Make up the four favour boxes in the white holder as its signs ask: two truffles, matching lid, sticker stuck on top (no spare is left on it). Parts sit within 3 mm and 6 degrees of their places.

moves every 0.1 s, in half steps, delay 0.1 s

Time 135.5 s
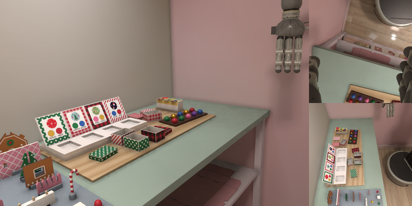C515 R632531498500600500456500410152t500408676i530590678m500590678r470590678e664413419

hold
Ri500503499r500503499
Ri500513494r500513494
Ri500520490r500520490
Ri500528482r500528482
Ri500522485r500522485
Ri500515489r500515489
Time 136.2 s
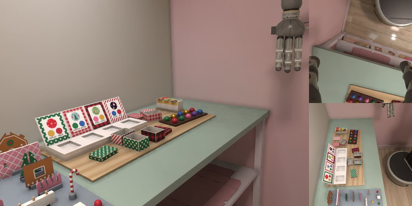C515 R632531498500600500456500410152t500407676i530614666m500590678r470614666e664413419

Ri500507494r500507494
hold
Rt500501500m500499500
R490500487500496500500t500509500m500491500
R476498468500492500500t500512500m500488500
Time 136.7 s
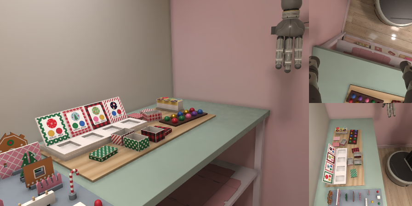C515 R632531498500600500456500410152t500408676i530621660m500589678r470621660e664413419

R460496443500486500500t500511500m500489500
R445496424500480500500t500509499m500490499
R438496414500476500500t500508499m500490499
R435496411500476500500t500507499m500489499
R432496416498476501500t500506500m500488500
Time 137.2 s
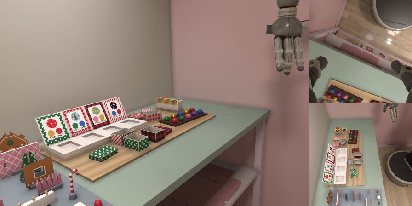C515 R618530479500600501473501404123t500424676i530621661m500570678r470621661e658407408

R427496420498476501500t500507500m500487500
R421498425498476501500t500508500m500487500
R416498431498476501500t500509500m500488500e478494484
R414498432497476500500t500509500m500487500e482498493
R415498434497476500500t500509500m500488500e480498497
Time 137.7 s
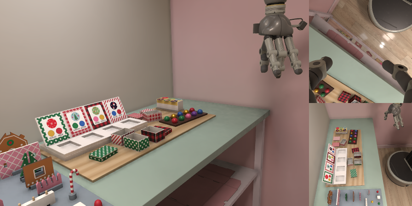C515 R599530460500600501493501400098t500433676i530621661m500554678r470621661e649402398

R416498431498476501500t500509500m500495500e482498499
R419500429500476503500t500510500m500495500e481500502
R423500425498476501500t500510500e481500502
R427500420498476501500t500510500e480502503
R431500414500476500500t500511500e481502502
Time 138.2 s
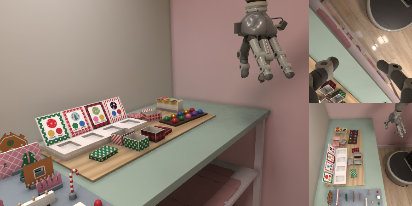C515 R576529440500600500517500401074t500445676i530621661m500543678r470621661e643402397

R435500411500476500500t500506499i500503498m500489498r500503498e480502503
R441500409498476501500t500503500i500504496m500500501r500504496e478500501
R446500405498476501500t500505500i500503497m500495500r500503497e477502502
R452500403498476501500t500502500i500503498m500505501r500503498
R458500401498476501500t500502500
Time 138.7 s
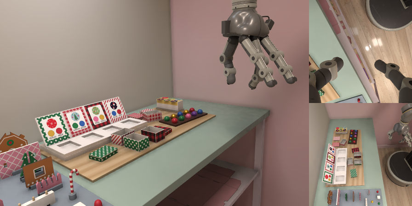C515 R558529412501600501541500409059t500455676i530624658m500538678r470624658e637402397

R463500398498476501500
R467500397498476501500
R473500410498478501500
R481500432498484501500
R489500458498490501500
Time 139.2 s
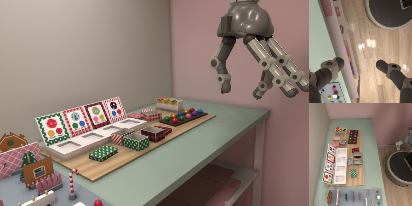C515 R549529385500600501560500420062t500456676i530624658m500541678r470624658e629403397

R495500484
hold
hold
hold
hold
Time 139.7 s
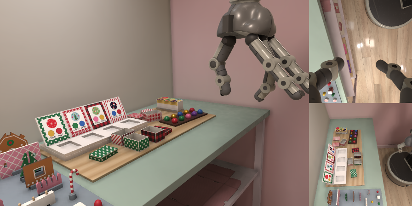C515 R548529382500600500562500422062t500456676i530624658m500541678r470624658e627404397

B502500497
B507500489
B514500477
B521499465
B527499455
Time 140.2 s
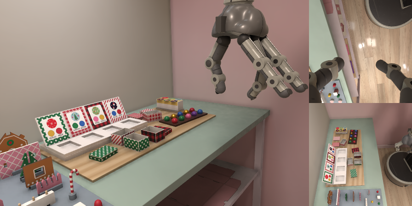C515 R545529389500600500558501419062t500456676i530624658m500541678r470624658e626404400

R500500503 B532498448
B537498440
R500500503 B542498434
B545497429
R501500502 B546497424
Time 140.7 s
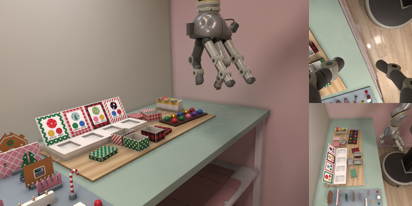C515 R536529425500600500539500408062t500456676i530624658m500541678r470624658e618404416

B547497424
B547496424
B546496425
B544497430
B541497436
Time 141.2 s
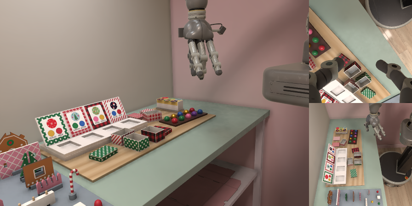C515 R538530473500600500510500400062t500456676i530624658m500541678r470624658e614404440

B536497441
B531498450
B526498460
B520499469
R499500498 B513499480
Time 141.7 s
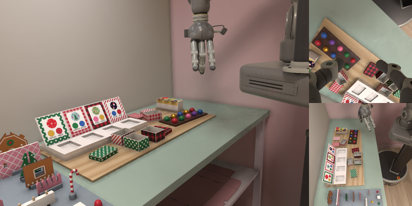C515 R547529504500600500490500401062t500456676i530624658m500541678r470624658e615404458

B506499490
R499498496
hold
R500500500
hold
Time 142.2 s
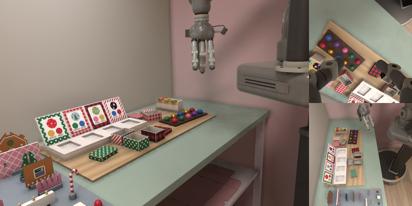C515 R548529507500600500487500401062t500456676i530624658m500541678r470624658e615404461

hold
hold
hold
R482500486500494500500 B500500500
R459502468500488500500
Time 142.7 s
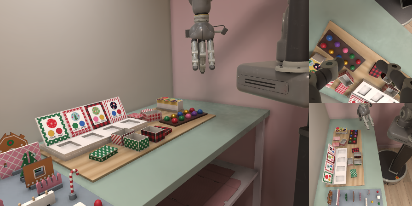C515 R548529507500600500488500401062t500456676i530624658m500541678r470624658e615404461

R438504451500484500500
R426504438500478500500
R421506432500476500500
R420510433500476500500
R420514433498476501500
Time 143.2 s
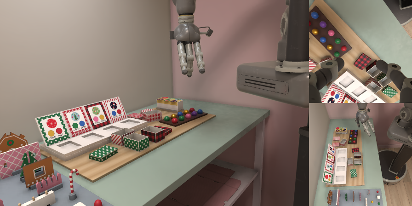C515 R529531492500600501507501400062t500456676i530624658m500541678r470624658e608405466

R420516433498476501500
R421516435498476501500
R422518436500478503500
R438518447501482502500
R456514461500486500500
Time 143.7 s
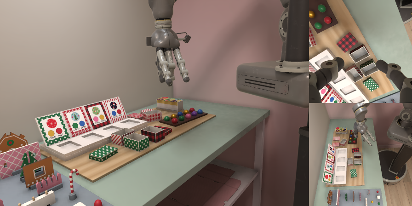C515 R508536474500600500528500404062t500456676i530624658m500541678r470624658e592412476

R477506480
hold
hold
hold
R487516492501514502500
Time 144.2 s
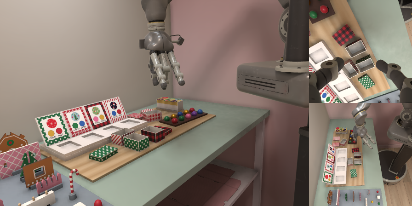C515 R503537470501600500533500405062t500456676i530624658m500541678r470624658e585414478

R472536483503530500500
R457554472503546500500
R446566465506560501500
R443574460506566501500
R440576457507568502500
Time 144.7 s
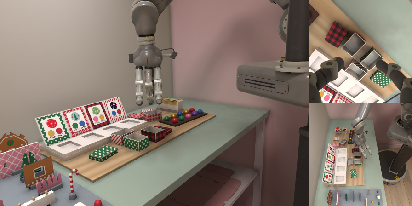C515 R493550464501600503493503400062t500456676i530624658m500541678r470624658e571420478

R443578460507568500500
R446580465506566498500
R462572476504554499500e429554486
R480558487503536500500e455540494
R495532496501518502500e480520497
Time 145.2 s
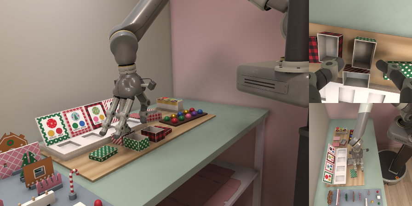C515 R480570455506600506442509419062t500456676i530624658m500541678r470624658e546434472

R502512499501506502500e494506499
hold
R500498500
hold
hold
R500512500
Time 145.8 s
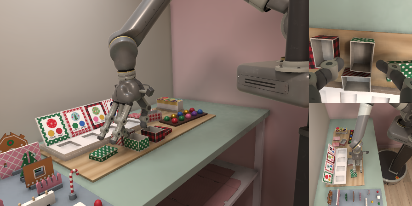C515 R479574454506600507435509424062t500456676i530624658m500541678r470624658e543437472

R500526500
R500530500
R500528500
R500522500
R500516500
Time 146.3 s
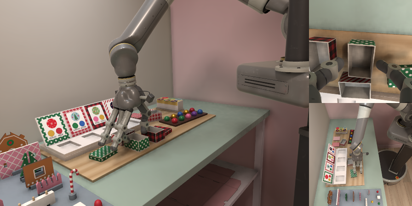C515 R479580454506600507435509424062t500456676i530624658m500541678r470624658e540440472

R500508500498500501500
hold
R500500500
hold
Rt500504500m500496500
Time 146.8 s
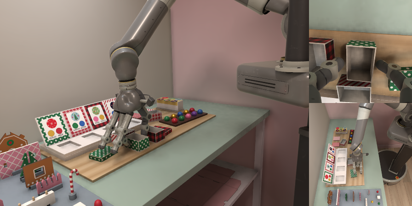C515 R479582454506600506435508424062t500456676i530624658m500541678r470624658e540442473

Rt500511500m500490500
Rt500503499i500499500m500495499r500499500
Rt500502500i500501499m500498500r500501499
Rt500501500m500498500
Rt500504499i500501499m500494499r500501499
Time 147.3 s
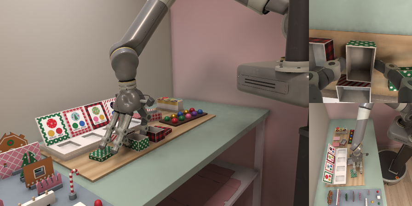C515 R479582454506600506435508424051t500461676i530621660m500536678r470621660e540442473

R502496499i500498502r500498502
R500474500i500496503r500496503
R497450500500504500500t500503500i500496503r500496503
R493438500502528499500
R486438501500556497500i500495504r500495504
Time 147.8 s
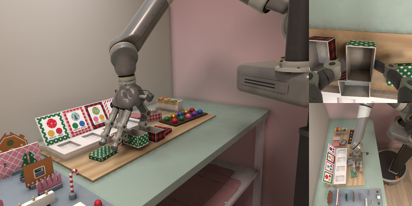C515 R479577454505600506434508425049t500462675i530617663m500534678r470617663e542438472

R477442500500570497500i500495504r500495504
R472448499499576496500
R462456499498576497500i500499500r500499500
R453466500499576498500
R447476500499576498500
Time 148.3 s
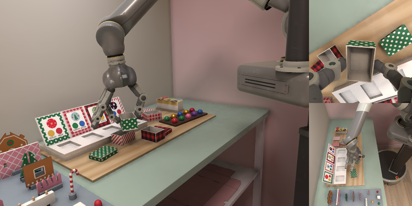C515 R472561454510599501403510480049t500462676i530612667m500534678r470612667e543434467

R443486498498576497500i500496502r500496502e474528495
R442496499498576497500
R442504499497576500500
R442508496498576501500
R443512498498576501500
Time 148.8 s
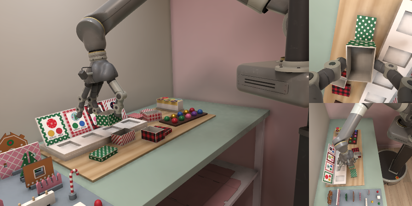C515 R458558454511599492411513545049t500462676i530609668m500534678r470609668e536441465

R444516499498576501500
R444516499498578501500
R443516498497578502500
R443516498498576504500
R443516498498576504500
